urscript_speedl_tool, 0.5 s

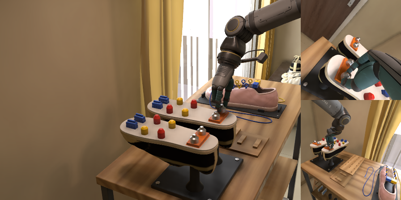R 172 430 862, 1 100 1, -66 1 -75, 8, tips 13 24 104, 13 53 105, 5 37 55. Base. Camera 612, -2 42 91, 100 6 0

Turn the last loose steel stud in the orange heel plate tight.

speedl(in_tool([0.000, -0.002, 0.001, 0.00, 0.01, 1.64]), a=5)
rq_move(255)
set_thumb([0.001, 0.003, -0.002])
set_index([0.001, -0.002, -0.002])
set_middle([0.000, 0.002, -0.002])
set_base([0.000, 0.000, 0.000])
